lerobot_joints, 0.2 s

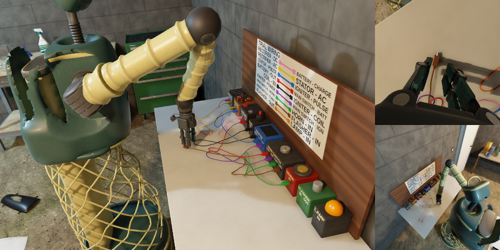R joints 121 16 35 135 -99 -37 -29, 463 -56 49, 0 1 -100, 67 74 1, 34. Torso joints 704. Base. Camera 355 -1246 850, 8 86 -51, 99 -14 -9
{"j1.pos": 120.7, "j2.pos": 15.6, "j3.pos": 34.5, "j4.pos": 134.9, "j5.pos": -99.4, "j6.pos": -37.2, "j7.pos": -28.8, "grip.pos": 30, "t1.pos": 703.8, "forward.pos": 0.0, "left.pos": 0.0, "turn_left.pos": 0.0}

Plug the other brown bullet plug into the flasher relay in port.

{"j1.pos": 119.8, "j2.pos": 15.3, "j3.pos": 33.9, "j4.pos": 135.3, "j5.pos": -101.9, "j6.pos": -37.0, "j7.pos": -27.9, "grip.pos": 30, "t1.pos": 703.9, "forward.pos": -0.1, "left.pos": 0.0, "turn_left.pos": 0.0}
